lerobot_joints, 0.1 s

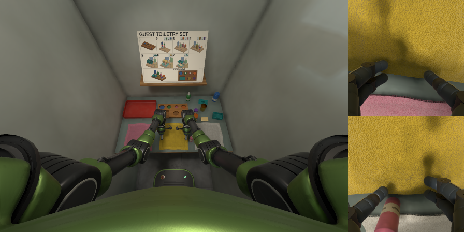R joints -15 18 53 10 -110 14, 460 -97 848, -1 0 -100, 100 2 -1, 55, tips 0 -37 145, 12 36 147, -12 36 147. L joints -15 19 52 11 -110 16, 464 100 848, 0 0 -100, -100 -2 0, 55, tips 0 37 145, 12 -36 147, -12 -36 147. Torso joints 819. Base. Head 0 60. Camera 101 0 1808, 49 0 -87, 0 -100 0
{"right_j1.pos": -15.4, "right_j2.pos": 18.5, "right_j3.pos": 52.8, "right_j4.pos": 10.0, "right_j5.pos": -110.3, "right_j6.pos": 14.5, "right_grip.pos": 44, "right_thumb_x.pos": 0.0, "right_thumb_y.pos": -36.6, "right_thumb_z.pos": 145.4, "right_index_x.pos": 11.5, "right_index_y.pos": 35.6, "right_index_z.pos": 146.5, "right_middle_x.pos": -11.5, "right_middle_y.pos": 35.6, "right_middle_z.pos": 146.5, "left_j1.pos": -14.9, "left_j2.pos": 18.7, "left_j3.pos": 52.5, "left_j4.pos": 10.7, "left_j5.pos": -109.7, "left_j6.pos": 16.0, "left_grip.pos": 44, "left_thumb_x.pos": 0.0, "left_thumb_y.pos": 36.6, "left_thumb_z.pos": 145.2, "left_index_x.pos": 11.5, "left_index_y.pos": -35.7, "left_index_z.pos": 146.5, "left_middle_x.pos": -11.5, "left_middle_y.pos": -35.7, "left_middle_z.pos": 146.5, "t1.pos": 819.4, "forward.pos": 0.0, "left.pos": 0.0, "turn_left.pos": 0.0, "pan.pos": 0.1, "tilt.pos": 60.2}

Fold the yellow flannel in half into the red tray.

{"right_j1.pos": -15.4, "right_j2.pos": 20.1, "right_j3.pos": 47.5, "right_j4.pos": 9.8, "right_j5.pos": -106.6, "right_j6.pos": 13.8, "right_grip.pos": 44, "right_thumb_x.pos": 0.0, "right_thumb_y.pos": -36.8, "right_thumb_z.pos": 145.4, "right_index_x.pos": 11.5, "right_index_y.pos": 35.2, "right_index_z.pos": 146.5, "right_middle_x.pos": -11.5, "right_middle_y.pos": 35.2, "right_middle_z.pos": 146.5, "left_j1.pos": -15.0, "left_j2.pos": 20.6, "left_j3.pos": 46.8, "left_j4.pos": 10.5, "left_j5.pos": -105.9, "left_j6.pos": 15.4, "left_grip.pos": 44, "left_thumb_x.pos": 0.0, "left_thumb_y.pos": 35.9, "left_thumb_z.pos": 144.8, "left_index_x.pos": 11.5, "left_index_y.pos": -35.3, "left_index_z.pos": 146.5, "left_middle_x.pos": -11.5, "left_middle_y.pos": -35.3, "left_middle_z.pos": 146.5, "t1.pos": 819.4, "forward.pos": 0.0, "left.pos": 0.1, "turn_left.pos": 0.0, "pan.pos": 0.2, "tilt.pos": 60.2}
